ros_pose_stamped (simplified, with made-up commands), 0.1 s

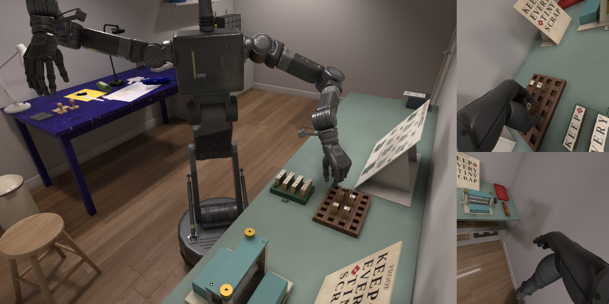R 394 -462 480, 0 0 -100, 100 0 0, 96, tips 15 -12 123, 21 106 124, 4 106 125, -13 107 122, -28 104 102. L 499 373 95, 0 -2 -100, -97 -22 1, 10, tips 15 -29 124, 16 -64 126, 7 -43 74, -10 -41 66, -21 -39 60. Base. Camera 1251 -73 722, -85 10 -52, 13 99 -3
right_pose: {position: {x: 0.3936, y: -0.4623, z: 0.4804}, orientation: {x: 0.707, y: 0.708, z: 0.002, w: 0.001}}
right_gripper: {position: 0.0960}
right_thumb: {thumb_x: 0.0149, thumb_y: -0.0120, thumb_z: 0.1231}
right_index: {index_x: 0.0211, index_y: 0.1056, index_z: 0.1242}
right_middle: {middle_x: 0.0039, middle_y: 0.1063, middle_z: 0.1253}
right_ring: {ring_x: -0.0126, ring_y: 0.1067, ring_z: 0.1216}
right_little: {little_x: -0.0282, little_y: 0.1044, little_z: 0.1022}
left_pose: {position: {x: 0.4985, y: 0.3729, z: 0.0950}, orientation: {x: 0.782, y: -0.623, z: 0.004, w: 0.007}}
left_gripper: {position: 0.0096}
left_thumb: {thumb_x: 0.0150, thumb_y: -0.0292, thumb_z: 0.1241}
left_index: {index_x: 0.0155, index_y: -0.0642, index_z: 0.1257}
left_middle: {middle_x: 0.0067, middle_y: -0.0433, middle_z: 0.0738}
left_ring: {ring_x: -0.0102, ring_y: -0.0406, ring_z: 0.0663}
left_little: {little_x: -0.0213, little_y: -0.0392, little_z: 0.0596}
base: {forward: 0.0000, left: 0.0000, turn_left: 0.000}

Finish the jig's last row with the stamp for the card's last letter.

right_pose: {position: {x: 0.3941, y: -0.4625, z: 0.4799}, orientation: {x: 0.707, y: 0.708, z: 0.002, w: 0.000}}
left_pose: {position: {x: 0.5172, y: 0.3994, z: 0.0896}, orientation: {x: 0.899, y: -0.437, z: -0.001, w: -0.001}}
left_thumb: {thumb_x: 0.0151, thumb_y: -0.0294, thumb_z: 0.1242}
left_index: {index_x: 0.0154, index_y: -0.0633, index_z: 0.1256}
left_middle: {middle_x: 0.0066, middle_y: -0.0434, middle_z: 0.0731}
left_little: {little_x: -0.0209, little_y: -0.0392, little_z: 0.0597}
